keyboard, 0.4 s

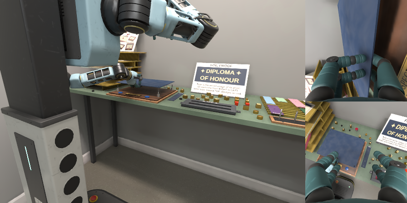R 58 -103 966, 8 79 61, 99 0 -13, 79, tips 18 -48 131, 19 48 131, -19 48 131, -19 -48 131. L -88 182 1055, 42 41 81, -23 91 -35, 0, tips 19 17 132, 19 12 108, -19 13 109, -19 20 133. Base. Camera 1074, 0 29 96, 100 -2 0

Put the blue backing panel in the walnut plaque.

L> f10 s1 k1 j1
